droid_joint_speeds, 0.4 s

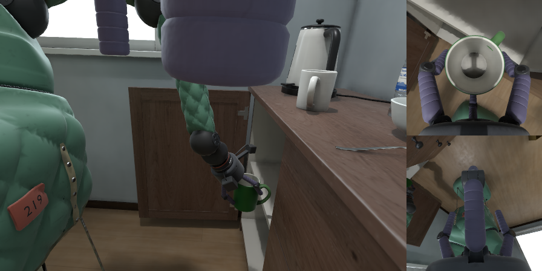R joints 1 -6 18 113 -25 56 13, 395 -252 927, 0 0 -100, 0 -100 0, 102. L joints 19 35 70 58 -145 36 -6, 558 296 524, 54 29 -79, 76 -58 30, 92. Torso joints 90. Camera 444 -308 931, -4 94 -35, 100 5 3

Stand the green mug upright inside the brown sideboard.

[0.00, 0.00, 0.00, 0.00, 0.00, 0.00, 0.00, 0.00, -0.06, 0.57, -0.61, -0.33, 0.46, -0.31, -0.56, 0.19, 0.000]
